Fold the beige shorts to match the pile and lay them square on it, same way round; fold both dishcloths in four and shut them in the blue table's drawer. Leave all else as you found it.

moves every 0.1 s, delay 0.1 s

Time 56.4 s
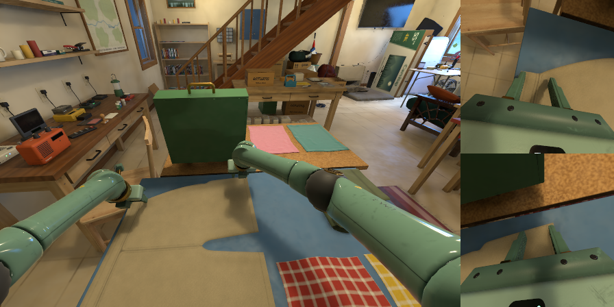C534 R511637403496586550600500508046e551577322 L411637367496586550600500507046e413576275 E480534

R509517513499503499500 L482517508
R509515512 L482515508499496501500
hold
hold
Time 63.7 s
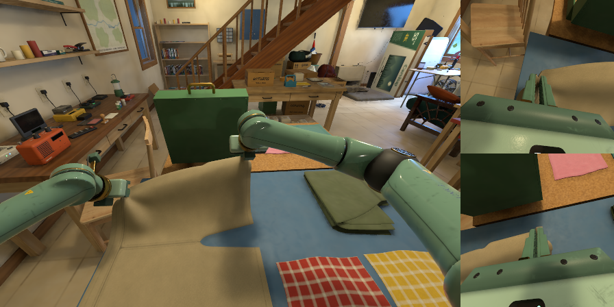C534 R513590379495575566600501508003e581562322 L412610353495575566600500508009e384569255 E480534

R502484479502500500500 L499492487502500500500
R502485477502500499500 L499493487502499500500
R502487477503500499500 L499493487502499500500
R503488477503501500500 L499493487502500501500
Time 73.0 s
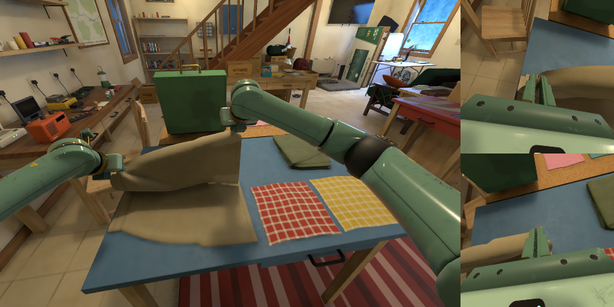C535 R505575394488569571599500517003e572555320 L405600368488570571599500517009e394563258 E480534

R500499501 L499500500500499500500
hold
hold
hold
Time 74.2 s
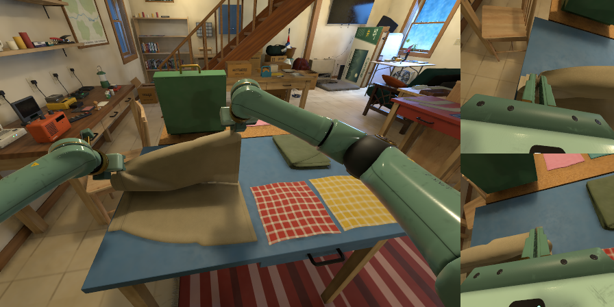C535 R505575394487569571599500517003e572555319 L405601368488570571599500517009e394563258 E480534

hold
hold
hold
hold
hold
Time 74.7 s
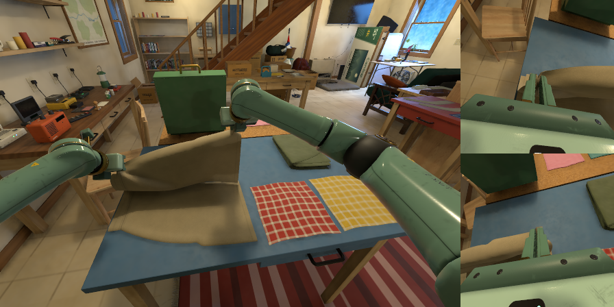C535 R505575394488569571599500517003e572555319 L405601368488570570599500517009e394563258 E480534

hold
R501499496502500500500 L500500499502500500500
R502500491505500501500 L500500497505500501500
R503501486508500501500 L500501495508500502500
R504501483509500501500 L500502495510500502500
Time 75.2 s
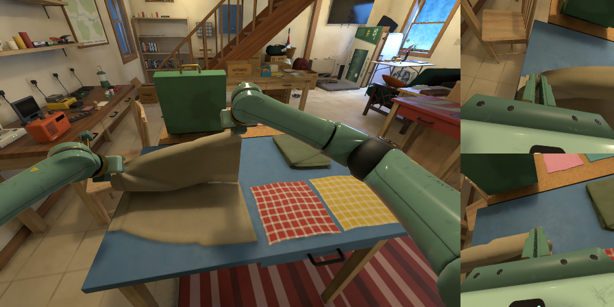C535 R505575391487564576598500517003e576557318 L405601367487565575599500517009e392565256 E480534

R504502482510500502500 L500503495510500501500
R503504481510500502500 L500502494511500502500
R504504481510500502500 L500503494511499502500
R504504482510500501500 L501504494511499502500
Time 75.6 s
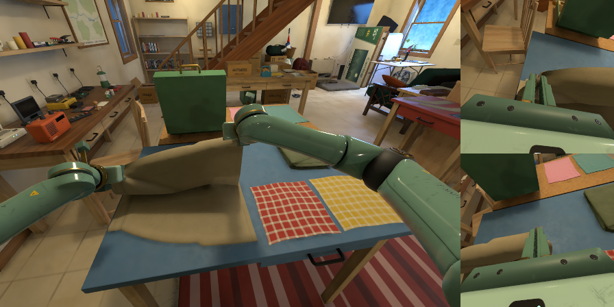C535 R506577384485553583598500517003e581561316 L405602365486553583599500517009e390570251 E480534

R504506482510500501500 L501504494511500502500
R504507481510500502500 L500504494511500502500
R504506480511500502500 L500504494511500502500
R504507480511500501500e509511493 L501505494511499502500
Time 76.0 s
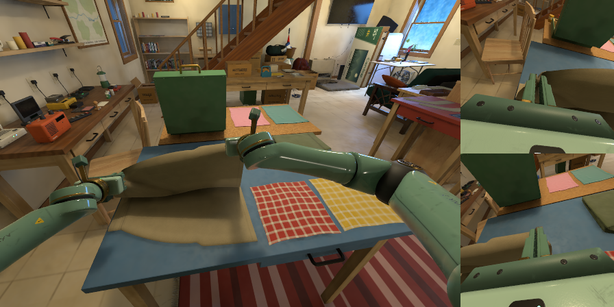C535 R508580374483537591598500518003e588568312 L405605362484537592599500517009e389580244 E480534

R504510479510501502500e508511493 L501507493510499502500
R504512478509501502500 L501507493510500502500
R504513477509500501500 L501507494510500501500
R505515478509500501500 L501508494509499501500e508518490
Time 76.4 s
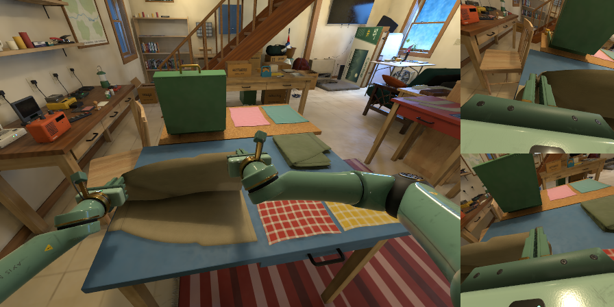C535 R510585365483523596598500518003e591574308 L406608360484523596599500517009e391589238 E480534

R505516480509500501500 L500509493509499502500
R504518480508500501500 L501509493508500502500
R504518480508501501500 L500509493508499501500
R504517481508501502500 L500508494508499501500
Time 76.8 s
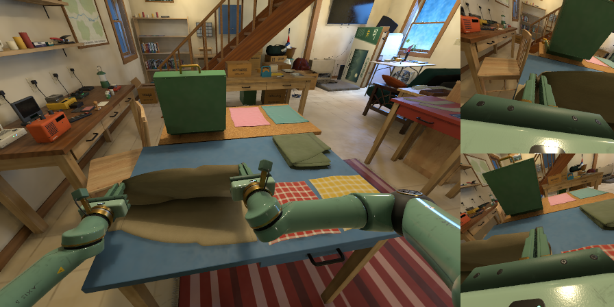C535 R511593356483510598598500518003e593582304 L406613357483511598599500517009e396597234 E480534

R503515485506500501500 L500507495506499501500
R502510489504500500500e500506496 L500505496505500501500
R502505494
R501501499501500500500 L499500499
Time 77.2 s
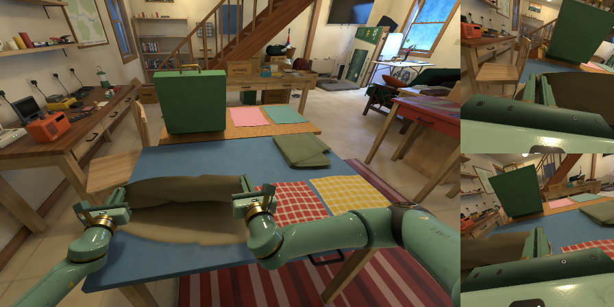C535 R512598351482504598598500518003e593585301 L406615355483503599599500517009e399602231 E480534

hold
hold
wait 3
R502504496498501500500 L500500499499499500500
R503509492497501499500 L500501497497499500500
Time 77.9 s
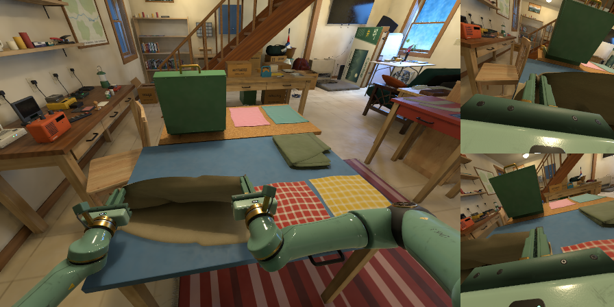C535 R512598351482503598598500518003e593586301 L406616355483504599599500517009e399602231 E480534

R503514487495500499500 L500501494495499499500
R503518484494500499500 L500503493494499499500
R504521483493500498500 L500504493493500499500
R504522484493500498500e501506494 L500504492492500499500
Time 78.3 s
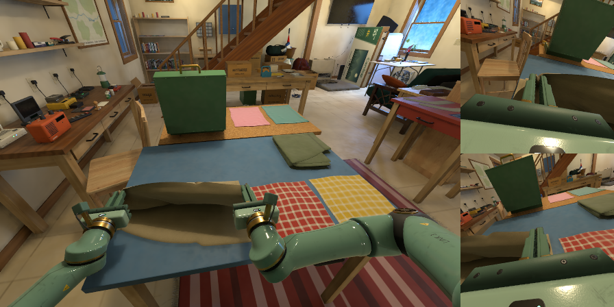C535 R513605345482511598598500518003e594589298 L407617352483511598599500517009e396599230 E480534

R503522484492501498500e500506495 L500505492492499499500
R503523484491501498500e500507494 L500505492491499499500
R503525485490500498500e501507494 L500506492490499499500
R504524486490500498500e502506494 L500506492490499499500
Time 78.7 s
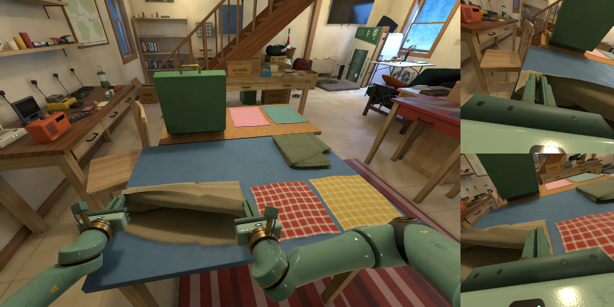C535 R514615338483523596598500518003e595592295 L408620349483524596599500517009e391595229 E480534

R503520489492500498500e501504495 L500505494492500499500
R502515492494500499500e500503497 L499503496494500499500
R502508495
L498500499
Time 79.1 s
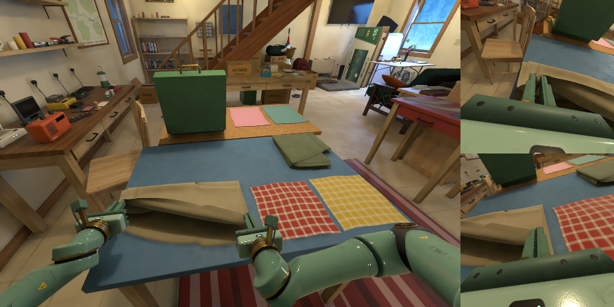C535 R515623334483533593598501518003e595593294 L408622347484534593599500517009e389593229 E480534

R501500500499501499500
hold
hold
hold
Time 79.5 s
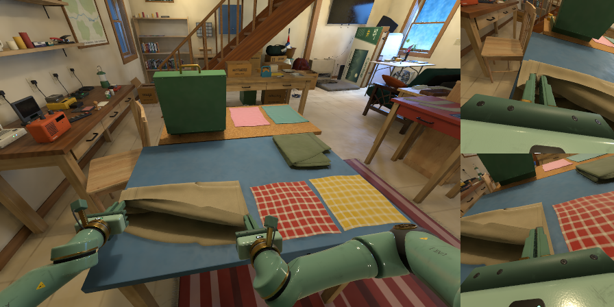C535 R515623334483534593598501517003e595594294 L408622346485534593599500517009e389593229 E480534

R501495505501500500500 L498496503501499501500
R500489511503500500500 L497494506502499501500
R498483518504500500500 L496491509504499501500
R497479523505500500500 L495489511506499501500
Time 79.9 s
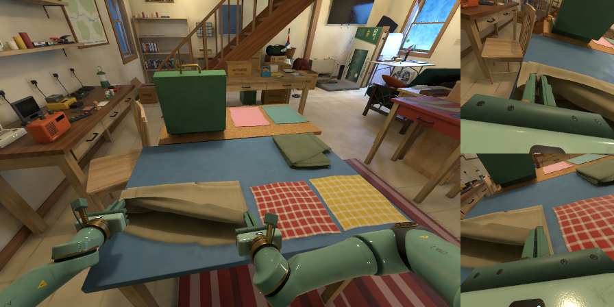C535 R515621336483532593598501517003e595593295 L408621347484532593599500517009e389593230 E480534

R497477525506500501500e498487512 L496489512506499501500
R497476525506500501500e498486512 L496489513506499501500
R497476525506500500500e497487510 L496488513507499502500
R497476526506500500500e497488510 L496489512507500502500
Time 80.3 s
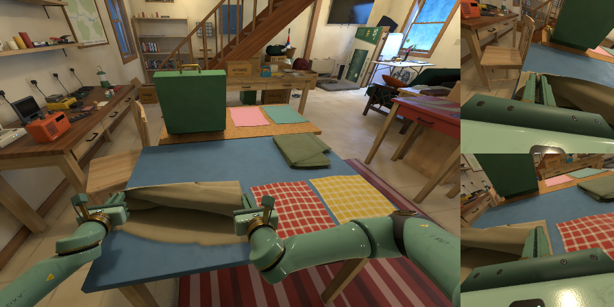C535 R513610348483522596598500518003e594587300 L406616353483523596598500517009e393595233 E480534

R496476526506500501500e497489510 L497489512507500501500
R496476525507500501500e497489509 L497489513506499501500
R497476525507500501500e496488509 L497488513506499501500
R497476525506500501500 L497488512506500501500
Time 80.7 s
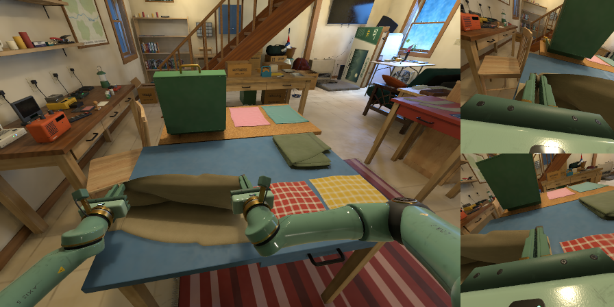C535 R511600359483512598598500517003e592582304 L405612359483513598598500517009e397596236 E480534

R496476525 L497489512504500501500
R496476525502500501500 L498490513503500501500
R496477525 L498489513
R496477525501500500500e495484510 L497489512501499500500
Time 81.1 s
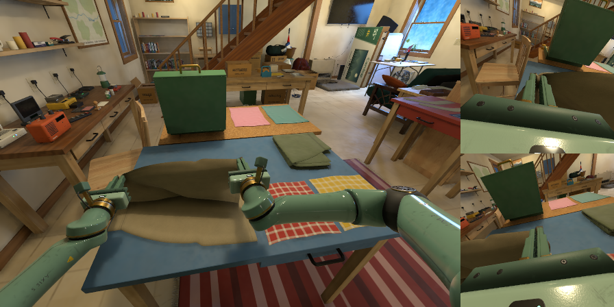C535 R510591370483507598599500517003e590577308 L404608365483507598599500517009e399596241 E480534

R496476525502500500500 L497490512501499500500
R496476525 L498490512502500500500
R497476525501500500500 L498490512
R497477524502499500500 L497490512501499500500
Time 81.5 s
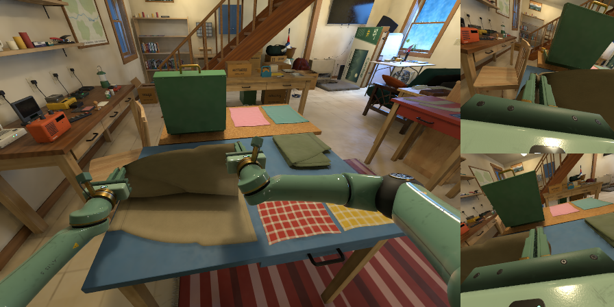C535 R508581381483505598599500517003e587571311 L403603371483505598599500517009e402593246 E480534

R497481519 L498492509501499500500
R498486514e495490505 L498493506
R500492507e497493503 L499496503501500500500
R501495502e499497501
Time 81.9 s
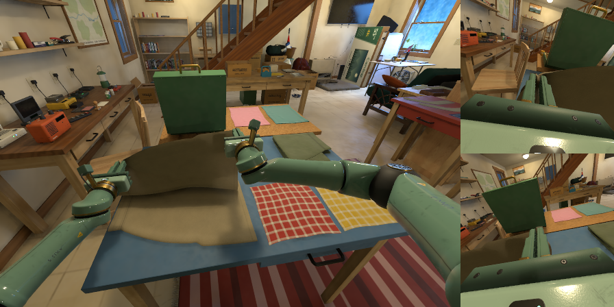C535 R506575389482504598598500518003e585568313 L402600375483504598598500517009e403592249 E480534

Re500499501
hold
hold
hold
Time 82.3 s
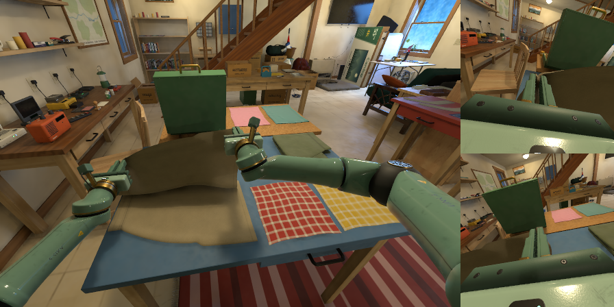C535 R506574389482504598598500518003e585567313 L403600375483503598599500517009e403592248 E480534

hold
hold
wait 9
R501496504 L499498502
R500493507 L498496505
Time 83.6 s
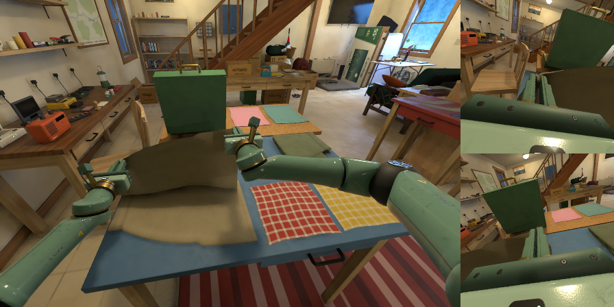C535 R506574390482504598598500518003e585567314 L402600375483503598599500517009e404592249 E480534

R499490511 L498493508
R498489515 L497492510e502488511
R498488516 L497491511e503487512
R498488515 L497491511
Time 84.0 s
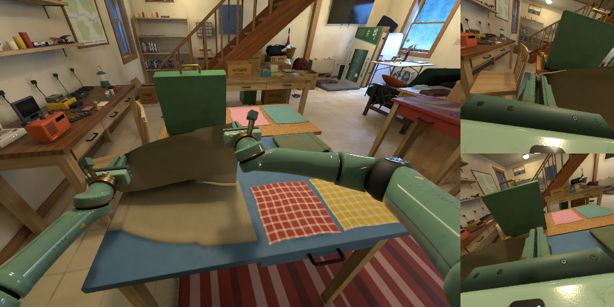C535 R505570396482504598598500518003e582565315 L401597380483503598599500517009e405588253 E480534

R499490512 L498493509
R499492509 L498495507
R500494504
L499498500
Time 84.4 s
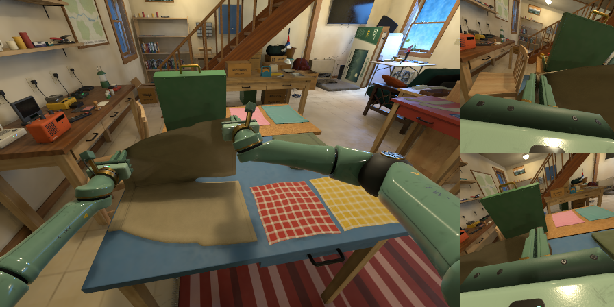C535 R504568400482504598598500518003e580563316 L401595383483503598599500517009e407586256 E480534

hold
hold
hold
hold
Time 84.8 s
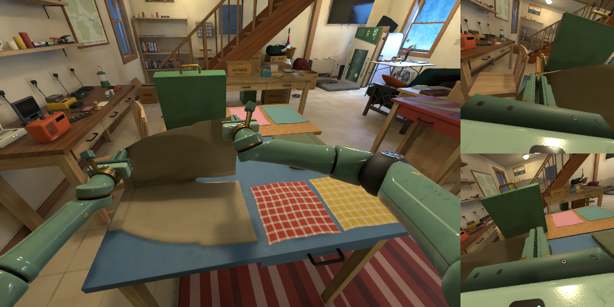C535 R504568400482504598598500518003e580563316 L401595383483503598599500517009e407586257 E480534

hold
hold
hold
hold
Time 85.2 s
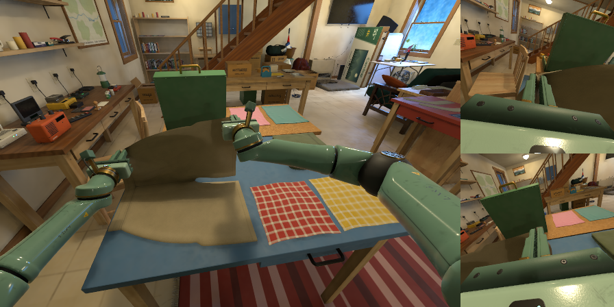C535 R504568400482504598598500518003e580563316 L401595383483503598599500517009e407586257 E480534

hold
hold
hold
hold
hold
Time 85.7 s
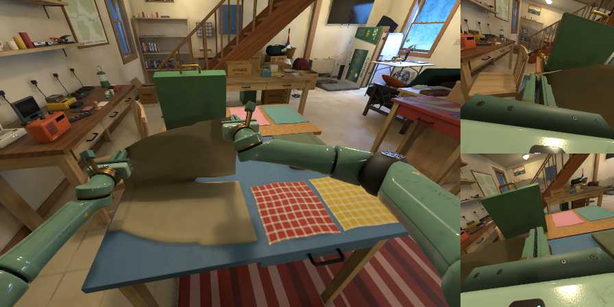C535 R504568400482504598598500518003e580563316 L401595383483503598599500517009e407586257 E480534

hold
hold
hold
hold
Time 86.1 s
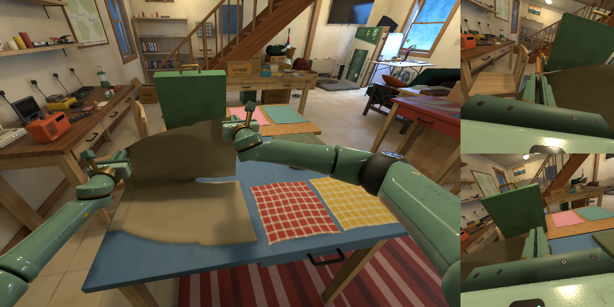C535 R504568400482504598598500518003e580563316 L401595383483503598599500517009e407586257 E480534

R502500495 L500502495
R503503489 L501505490
R504508484 L501507486
R505511480501501501500e508507496 L502509484
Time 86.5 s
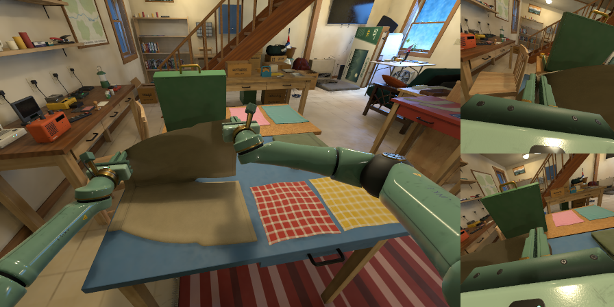C535 R505569397482504598598500518003e582565315 L402596380483503598599500517009e405588253 E480534

R505515480 L501511485
R504518483 L501510487
R503520484 L501509489
R503521484 L502510489
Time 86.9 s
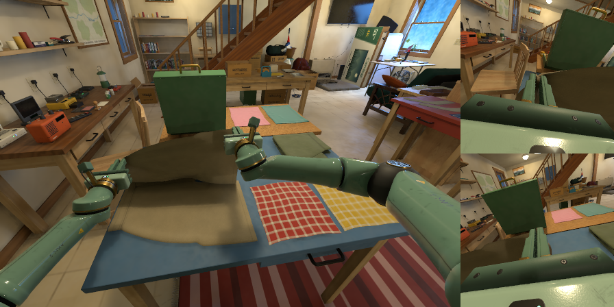C535 R507577388482503598598500518003e585570313 L402601374483503598599500517009e403592248 E480534

R504521485 L502509489
R504520484e504508495 L501509490
R503520484 L501509490
R503520483 L502509490499500500500
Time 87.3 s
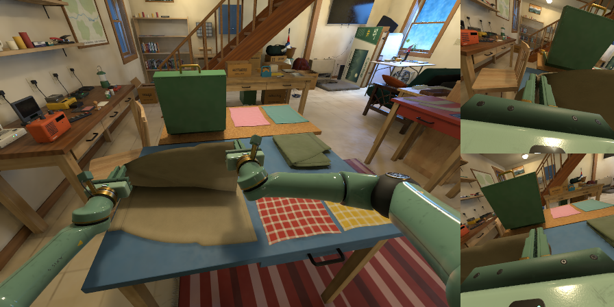C535 R508586382483503598598500517003e587575310 L403605370483503598598500517009e403596244 E480534

R503520483499500499500 L502509490
R504519483 L502508490499500500500
R503519482499500500500 L501508490498499500500
R503519481 L501508491498499499500
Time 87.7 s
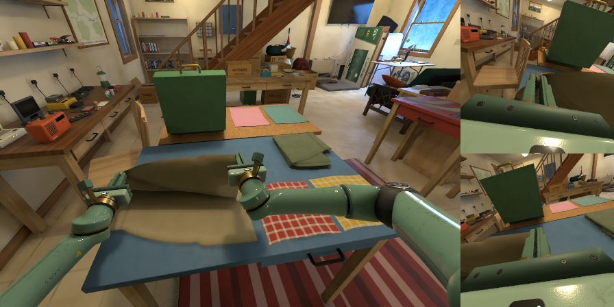C535 R509595374482504598598500518003e589580307 L404609366483505598598500517009e402598240 E480534

R504519481499500500500e503509494 L502508491498500499500
R504519482e502507494 L502508491498500500500
R504519482499500500500 L501507491498500500500
R504518481499500500500 L501507491498500500500e494499494
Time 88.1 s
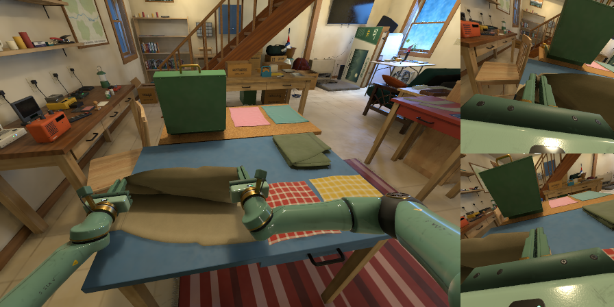C535 R511604366482506598598500518003e590584304 L405613362483509598598500518009e400599237 E480534

R504518480497501499500 L502508491497500499500
R504518481496501499500 L501508491495500499500
R504518480495500499500 L501507491494500499500
R504519479494500499500 L501507490493499499500
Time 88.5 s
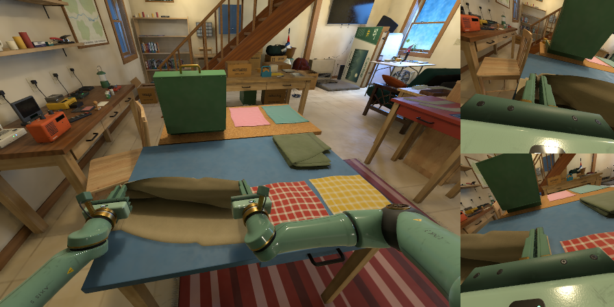C535 R512612357483511598598500518003e592588300 L405617358483515597599500517009e397598235 E480534

R504519479493500498500e503505494 L500508490492499499500
R504517480493500498500e503504495 L501508491492500499500
R504513483494501499500e503504495 L500507493493500499500
R504510488495501499500 L500504495495499499500
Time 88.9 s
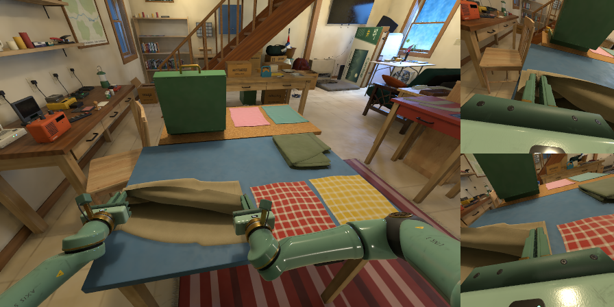C535 R514620349482521596598500518003e593591297 L406621354484526595599500517009e393594234 E480534

R502505494 L499501497
hold
hold
L498499500
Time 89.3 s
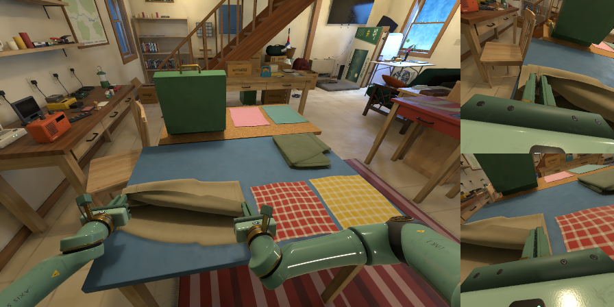C535 R514622346483524595598500518003e593591297 L407622353484529594599500517009e392594233 E480534

R501499499500500500540 L498499500500499500540
R502499498500500500540 L498498499500499500540
R501498498500500500540 L500498498500500500535
R500498499500500500519 L501498498
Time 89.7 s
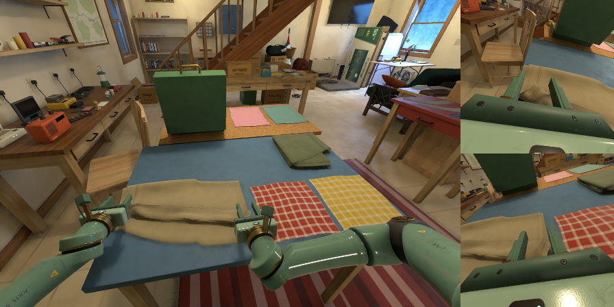C535 R514622346483524595598500518050e594591297 L406621353483529594598500518060e392594233 E480534

hold
hold
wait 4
R501498498 L501499498
R501497496 L501498497
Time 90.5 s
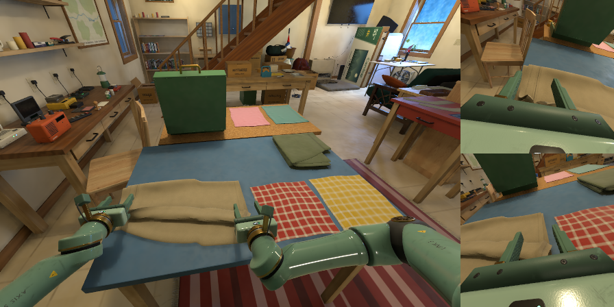C535 R514622346483524595598500518060e594591296 L406621353483529594598500517060e392594233 E480534

hold
L500498499
L500499500
hold
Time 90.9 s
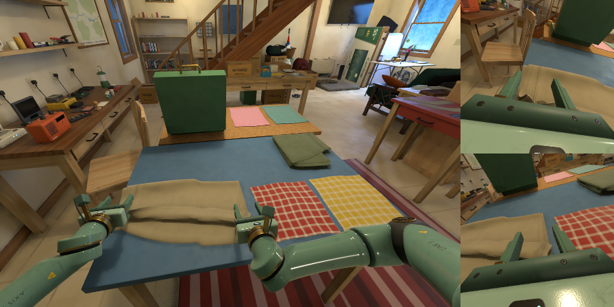C535 R514621345483524595598500518060e594591296 L406621352483529594598500517060e392594233 E480534

R500499499
R501499496499500499500 L501499496
R502499492497500499500 L502499491499500500500
R503499486493500499500 L502498484
R504498481490500498500 L503497478498500499500
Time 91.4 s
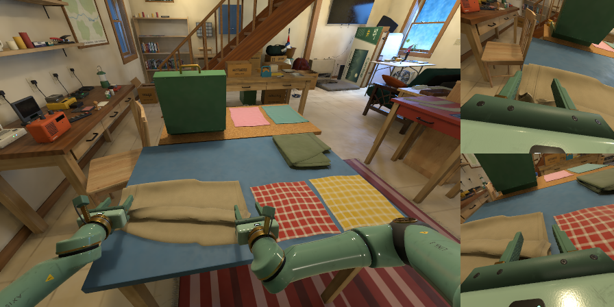C535 R515621342483528594598500518060e595591295 L407621349483530594598500517060e390594230 E480534

R505496480488500498500 L504496475497500499500
R506495480487500498500e506496499 L504495476497500500500e488493485
R506495484487500497500e504495502 L502495481495500499500
R505496491486501497500 L501495487492500498500
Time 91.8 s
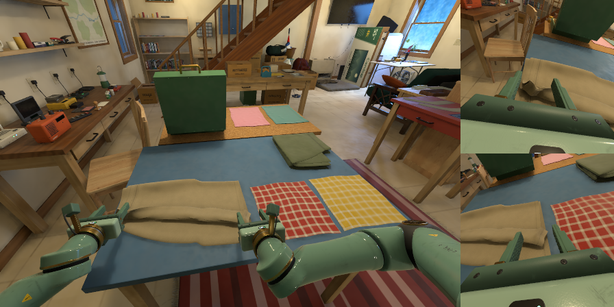C535 R517620334484546588598500518060e598590295 L408619339483534592598500517060e385591223 E480534

R504496494486501498500 L501496491490500498500
R504494495486500498500 L500495492490500499500
R505493495486500497500 L499493492490500499500
R505493495486500497500 L499493492490500498500
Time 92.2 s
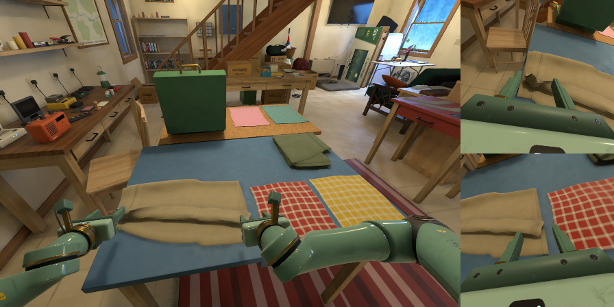C535 R519617331486564576598500518060e599587296 L408617335485547587598500518060e381585224 E480534

R505492495486500497500 L499493492489500498500
R506491496487500497500 L499491492489500498500
R506491496487500498500 L498490493490500498500
R506491497486501498500 L498490493490500498500
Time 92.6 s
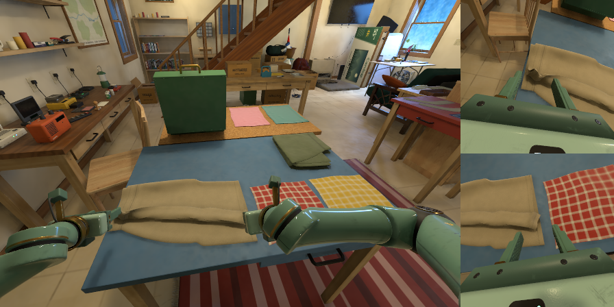C535 R522614329489578561598500518060e599583299 L408613331486561578598500518060e379579226 E480534

R506492497487501497500 L498491494491500499500
R505493498490500498500 L498493496493500499500
R503496499494500499500 L499496498496500499500
L500498499498500500500
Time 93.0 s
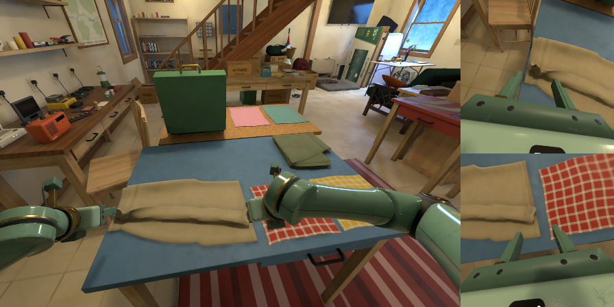C535 R524611328492588547598500517060e599578302 L407610329488570570598500518060e378575228 E480534

hold
hold
R499500499500500500485 L501499500500500500485
R497501499 L506501500498500500500
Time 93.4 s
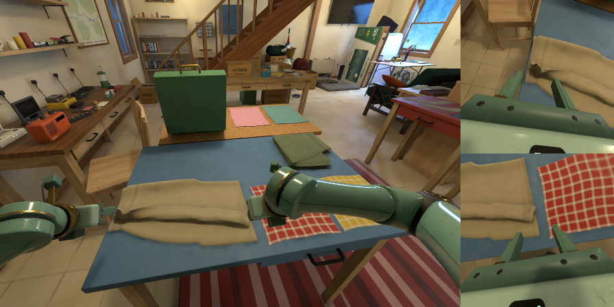C535 R524611328492588546599500517060e599578302 L407610329488571569598500517060e378575228 E480534

R495503500498500500500 L512503500496500499500
R492505501497500499500 L519506500494500499500
R489507500496500499500 L524508499492500499500
R487508499495500499500 L526509499491500498500
